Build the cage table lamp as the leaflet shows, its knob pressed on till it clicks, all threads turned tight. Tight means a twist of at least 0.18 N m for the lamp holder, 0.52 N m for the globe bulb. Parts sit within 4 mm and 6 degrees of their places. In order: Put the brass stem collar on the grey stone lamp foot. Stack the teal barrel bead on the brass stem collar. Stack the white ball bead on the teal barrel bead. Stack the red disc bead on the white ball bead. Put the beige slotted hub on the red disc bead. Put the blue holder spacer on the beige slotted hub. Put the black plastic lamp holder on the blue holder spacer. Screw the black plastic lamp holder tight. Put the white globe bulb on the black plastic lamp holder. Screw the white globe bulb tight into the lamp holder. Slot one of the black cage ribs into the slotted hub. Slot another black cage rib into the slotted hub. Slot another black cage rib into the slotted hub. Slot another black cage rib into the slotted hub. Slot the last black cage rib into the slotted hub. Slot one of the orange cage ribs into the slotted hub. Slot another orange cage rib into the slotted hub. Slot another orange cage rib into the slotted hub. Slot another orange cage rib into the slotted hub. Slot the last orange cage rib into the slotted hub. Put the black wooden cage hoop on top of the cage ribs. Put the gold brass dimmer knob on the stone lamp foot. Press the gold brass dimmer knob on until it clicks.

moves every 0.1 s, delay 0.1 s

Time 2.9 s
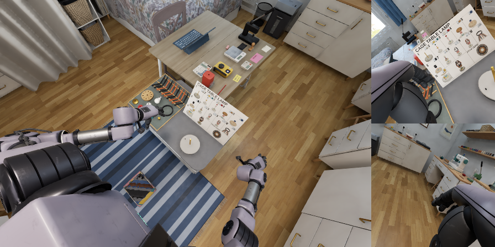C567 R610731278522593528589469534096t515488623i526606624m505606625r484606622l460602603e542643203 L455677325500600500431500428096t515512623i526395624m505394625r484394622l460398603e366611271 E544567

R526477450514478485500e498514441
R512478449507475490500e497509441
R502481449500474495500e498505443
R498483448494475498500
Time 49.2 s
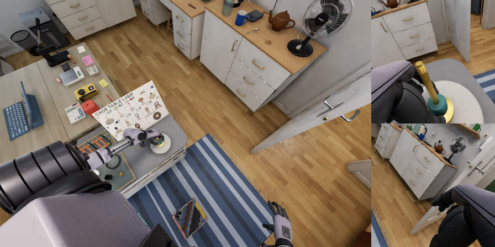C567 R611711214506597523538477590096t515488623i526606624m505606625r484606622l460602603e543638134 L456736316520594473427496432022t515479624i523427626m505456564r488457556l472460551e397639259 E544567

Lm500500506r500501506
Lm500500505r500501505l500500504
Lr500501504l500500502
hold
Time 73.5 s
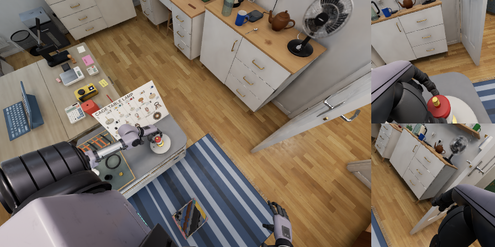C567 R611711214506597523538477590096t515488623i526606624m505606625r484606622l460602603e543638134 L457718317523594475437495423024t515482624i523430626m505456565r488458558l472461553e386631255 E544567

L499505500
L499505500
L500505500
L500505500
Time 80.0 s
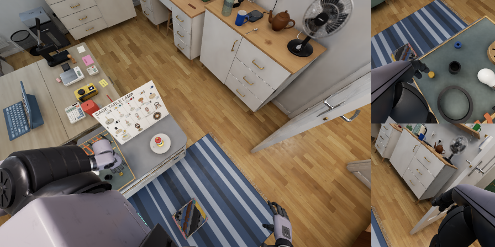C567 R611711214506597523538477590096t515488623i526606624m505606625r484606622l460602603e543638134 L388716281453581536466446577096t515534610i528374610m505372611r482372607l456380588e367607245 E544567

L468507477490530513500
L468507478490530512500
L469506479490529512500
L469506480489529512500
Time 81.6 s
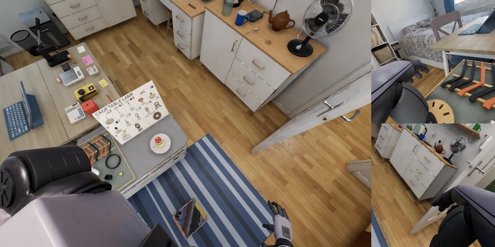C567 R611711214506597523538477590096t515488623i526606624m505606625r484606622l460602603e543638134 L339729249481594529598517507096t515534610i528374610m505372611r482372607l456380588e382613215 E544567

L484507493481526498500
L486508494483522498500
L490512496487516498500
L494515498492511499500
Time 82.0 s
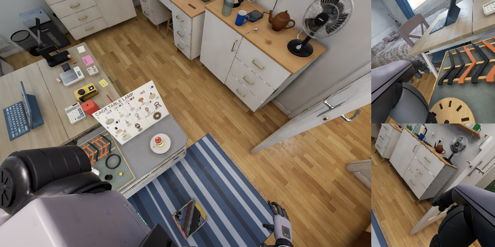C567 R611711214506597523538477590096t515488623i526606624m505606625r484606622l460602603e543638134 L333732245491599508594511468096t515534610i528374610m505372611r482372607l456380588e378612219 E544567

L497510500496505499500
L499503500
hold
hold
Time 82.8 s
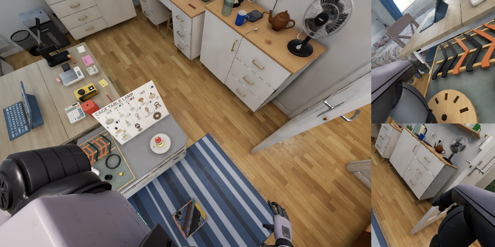C567 R611711214506597523538477590096t515488623i526606624m505606625r484606622l460602603e543638134 L332740244492600504592509461096t515534610i528374610m505372611r482372607l456380588e381619225 E544567

L498515501499500500500
L499512501t500499501i500502502m500502502r500502502l501502503
L499507500t500496504i499505504m500505504r501505504l501505506
Lt500492507i499508507m500509507r501508507l502508508
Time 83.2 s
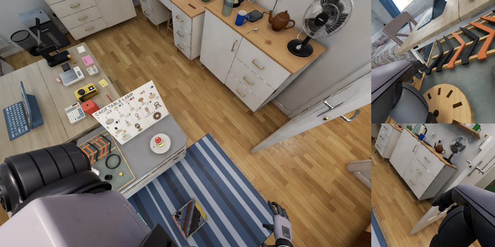C567 R611711214506597523538477590096t515488623i526606624m505606625r484606622l460602603e543638134 L331746245492600504592509461096t515534610i528375611m505373612r482373608l457381590e386627231 E544567

Lt500498503i499510508m500511508r501510508l502510508
Lt500503497i499511508m500511508r501511508l502510507
Li499511507m500511507r501511507l502509507
Lt500504496i499511506m500511505r501511506l502508506
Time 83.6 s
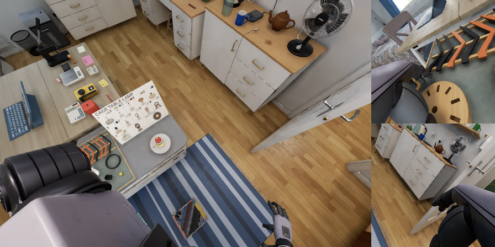C567 R611711214506597523538477590096t515488623i526606624m505606625r484606622l460602603e543638134 L331746244492600503592509461096t515533611i527386620m505386621r483385617l459394600e387628232 E544567

Li499511504m500511503r501511503l502508505
Li499511502m500511501r501511501l502508504
Lt500493506i500501500m500499500r500505500l500502501
Lt500487509i500501501m500498500
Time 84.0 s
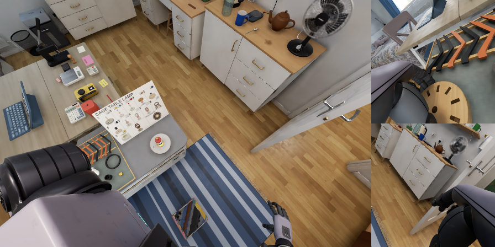C567 R611711214506597523538477590096t515488623i526606624m505606625r484606622l460602603e543638134 L331746244492600503592509461096t515535609i525401625m505400625r484399621l462405607e387628232 E544567

Lt500499500i500503500m500503500r500503500l500499499
Lt500501498m500505500
Lm500505500
Lt500495503i500500501m500500501r500503500l500499500
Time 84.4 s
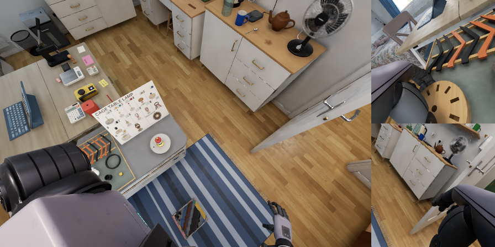C567 R611711214506597523538477590096t515488623i526606624m505606625r484606622l460602603e543638134 L331746244492600503592509461096t515531612i525403625m505401625r485402621l462407608e387628232 E544567

Lt500487509i500506501m500504500r500501500l499497499
Lt500482510i499509501m500505500r500503500l500499500
Lt500490506i500506501m500503500
Lt500493504i500506501
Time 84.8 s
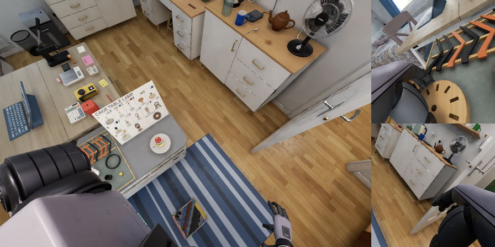C567 R611711214506597523538477590096t515488623i526606624m505606625r484606622l460602603e543638134 L331746244492600503592509461096t514525617i525404626m505403625r485405621l462406607e387628232 E544567

Li500507501m500502500
Lt500492504i500508501m500503500r500501500l500501500
Lt500491504i500508501m500503500
Lt500482505i499516500m500511500r500504500l501503501
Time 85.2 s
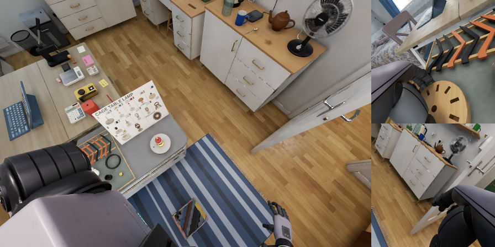C567 R611711214506597523538477590096t515488623i526606624m505606625r484606622l460602603e543638134 L331746244492600503592508461096t514523619i525404626m505404625r485406621l462408608e387628232 E544567

Lt500482505i499518500m500512500r501507500l501506502
L500499501m500512499r501508500l501507502
Lt500483504i498521500m500514499
Li498522500r500504500
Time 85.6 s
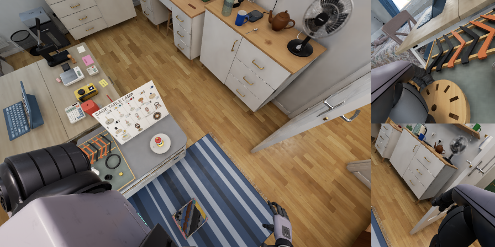C567 R611712214506597523538477590096t515488623i526606624m505606625r484606622l460602603e543638134 L331746244492600503592508461096t515519620i525404625m505404625r485411621l464414610e386627232 E544567

L500501500
hold
hold
L502489502503499501500
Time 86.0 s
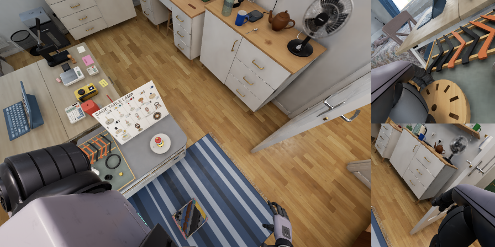C567 R611711214506597523538477590096t515488623i526606624m505606625r484606622l460602603e543638134 L331746244492600503592508461096t515519620i525404625m505404625r485411621l464415610e386628232 E544567

L506478503506496501500
L512472503512488501500t498484503i498521500m500515499
L521471508519481501500
L531473513522477501500
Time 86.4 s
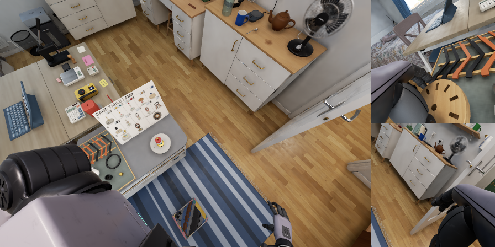C567 R611712214506597523538477590096t515488623i526606624m505606625r484606622l460602603e543638134 L335737247490598514595513473096t516518621i525403625m505404625r485410621l464415610e382619223 E544567

L536476516522475500500
L539479519520474499500t497485503i498523501m500517500r500504501
L543479522519473498500
L546480524516473496500
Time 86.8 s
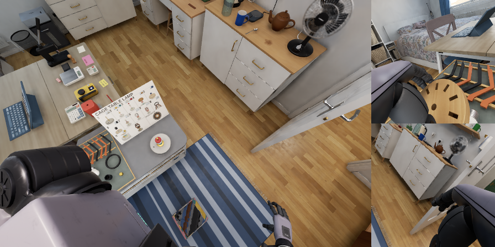C567 R611711214506597523538477590096t515488623i526606624m505606625r484606622l460602603e543638134 L350726255480591537598515515096t515518621i525403625m505403625r485410622l464415610e383613214 E544567

L546481524512474494500r500503500
L546482525509475492500
L546483526507476491500
L546483526505478491500
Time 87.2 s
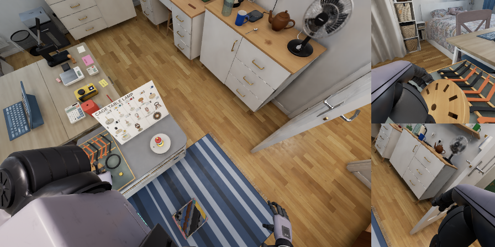C567 R611711214506597523538477590096t515488623i526606624m505606625r484606622l460602603e543638134 L369718265473586543586501552096t515518621i525403625m505403626r485409622l464415610e384615213 E544567

L546483527503479490500
L547483527502479489500
L546484527500480489500
L546484527499481489500
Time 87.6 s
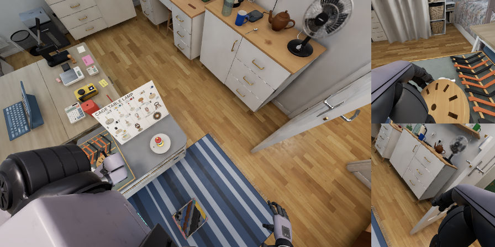C567 R611711214506597523538477590096t515488623i526606624m505606625r484606622l460602603e543638134 L389711276473589538564487576096t514518621i525403625m505403626r485409622l464415610e384620221 E544567

L545485527498481489500
L546486527498481489500
L546486527497482490500
L546487526496482490500
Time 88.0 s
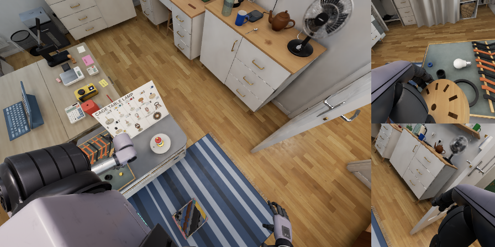C567 R611711214506597523538477590096t515488623i526606624m505606625r484606622l460602603e543638134 L408705287479593529538481590096t514518621i525403625m505403626r485409622l464415610e383626238 E544567

L546487526496482491500
L547488527495481491500t499484503m500516500r500502500
L548490527495480491500
L547492528494479491500
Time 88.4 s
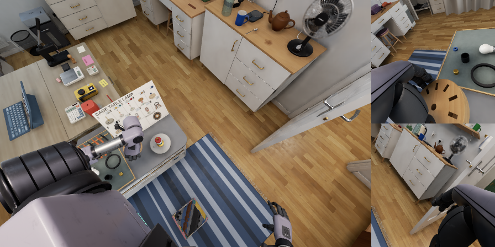C567 R611711214506597523538477590096t515488623i526606624m505606625r484606622l460602603e543638134 L428700297485597518510484598096t515517621i525403625m505403626r485409622l464415610e384629259 E544567

L546495527493477490500
L547499528491474490500
L544505527490473491500
L537512523491475492500
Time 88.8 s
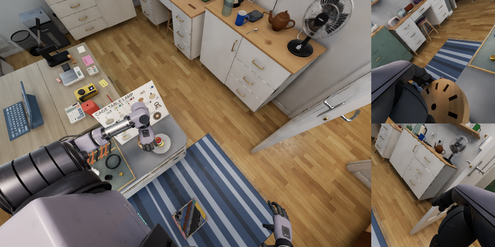C567 R611712214506597523538477590096t515488623i526606624m505606625r484606622l460602603e543638134 L448699308495600503474496597096t515517621i525402625m505402626r485409622l464415610e391631276 E544567

L527517517493480493500
L514518509496488496500
L505515503498495498500
L501509501
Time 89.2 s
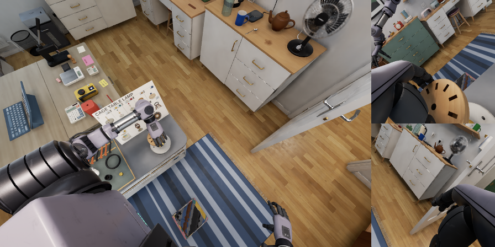C567 R611711214506597523538477590096t515488623i526606624m505606625r484606622l460602603e543638134 L458706314503600493452508587096t515517621i525402625m505402626r485409622l464415610e400636281 E544567

hold
hold
hold
L500500500501499500500
L500501500502499499500
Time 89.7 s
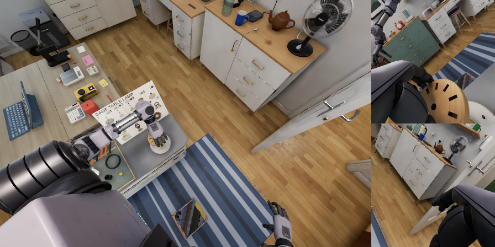C567 R611711214506597523538477590096t515488623i526606624m505606625r484606622l460602603e543638134 L458707314504600493452508587096t515517621i525402625m505402626r485409622l464415610e401637280 E544567

L499502500503500497500
L498502500503500497500
L498502501503500497500
L499503501
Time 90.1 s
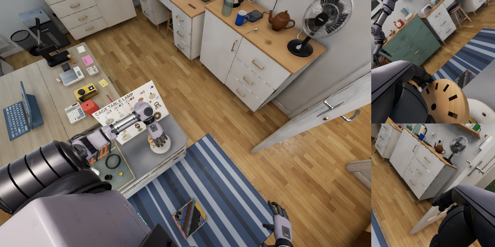C567 R611711214506597523538477590096t515488623i526606624m505606625r484606622l460602603e543638134 L458708314507600497451506587096t515517621i525402625m505402626r485409622l464415610e399636279 E544567

L500505500
L501506500
L500505500
L500505500
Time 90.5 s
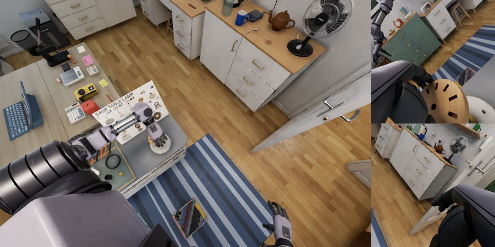C567 R611711214506597523538477590096t515488623i526606624m505606625r484606622l460602603e543638134 L458710314508600498451506587096t515517621i525402625m505402626r485409622l464415610e400636279 E544567

L500505500
L500505500
L500505500
L500505500
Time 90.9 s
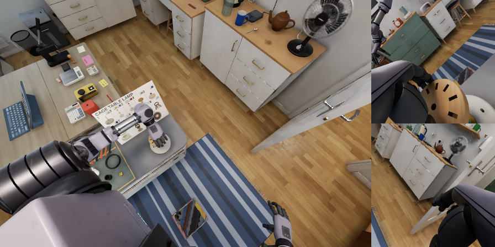C567 R611711214506597523538477590096t515488623i526606624m505606625r484606622l460602603e543638134 L458712314508600498451506587096t515517621i525402625m505402626r485409622l464415610e401637278 E544567

L500505500
L500505500
L500505500
L500505500
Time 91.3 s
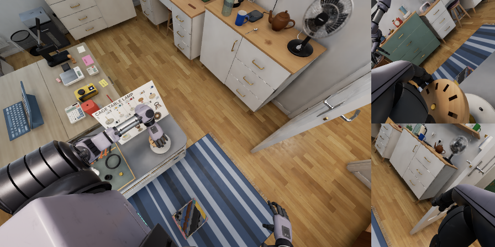C567 R611711214506597523538477590096t515488623i526606624m505606625r484606622l460602603e543638134 L458714314508600498451506587096t515517621i525402625m505402626r485409622l464415610e403638278 E544567

L500505500
L500505500
L500505499
L500504499
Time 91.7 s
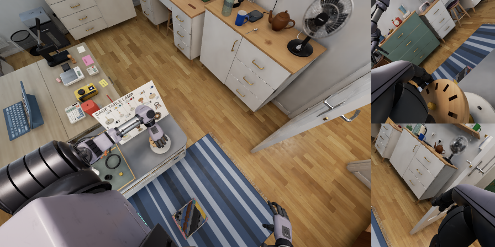C567 R611711214506597523538477590096t515488623i526606624m505606625r484606622l460602603e543638134 L458717314508600498451506587096t515517621i525402625m505402626r485409622l464415610e404639277 E544567

L500504500
L500503500
hold
hold
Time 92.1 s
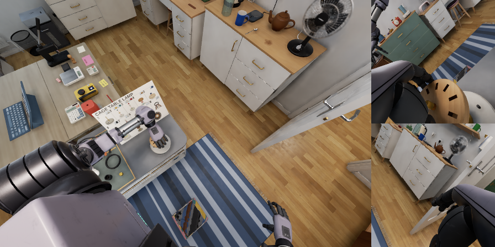C567 R611711214506597523538477590096t515488623i526606624m505606625r484606622l460602603e543638134 L458718314508600498452506587096t515517621i525402625m505402626r485409622l464415610e406640277 E544567

Lt500492502i499512501m500508500r500501500
Lt501500500i500500501m500501500r500501500
Lt500501499i500499500m500499500r500499500l500499500
hold
Lt499500499i500501500m500499500r500498500
Lt500501499i500499500
Lt500504497i500495500m500495500r500495500l499497499
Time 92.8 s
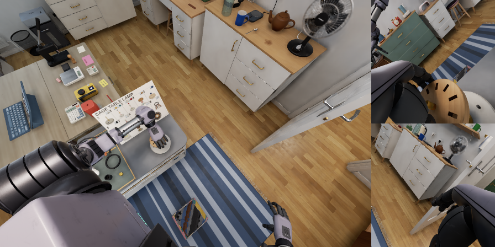C567 R611711214506597523538477590096t515488623i526606624m505606625r484606622l460602603e543638134 L458718314508600498451506587096t515519619i525400624m505401626r485408622l464414610e405640277 E544567

Lt500507497i501490498m500488497r499491500l498490497
Lt500509496i501486494m500485494r498484497l497485494
Lt500510493i502486492m500486492r498483494l496481490
Lt500511491i501487491m500487491r498484492l496481488
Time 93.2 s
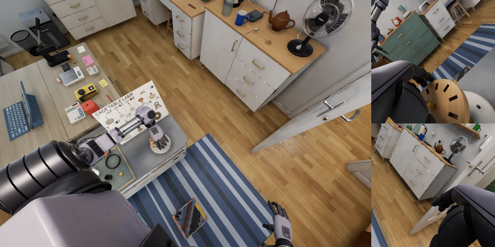C567 R611711214506597523538477590096t515488623i526606624m505606625r484606622l460602603e543638134 L458718314508600498451506587096t515525617i526390622m505390623r484397621l462405607e405640277 E544567

Lt500509492i501489492m500489492r499486492l496482486
Lt500505496i501494495r499490493
Lt500502498r499493495
Lt500499500
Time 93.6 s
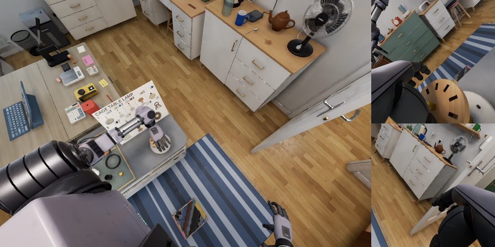C567 R611711214506597523538477590096t515488623i526606624m505606625r484606622l460602603e543638134 L458718314508600498451506587096t515536608i528376612m505375613r482379612l457383591e405640277 E544567

Lt501498501l500499499
Lt501497502
Lt500497502
Lt500497502
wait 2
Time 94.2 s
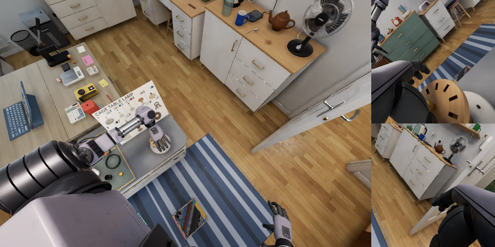C567 R611711214506597523538477590096t515488623i526606624m505606625r484606622l460602603e543638134 L458718314508600498451506587096t515532610i528376612m505374612r482375609l456381589e405640277 E544567

L500498500
L500493500
L500488500
L500483500
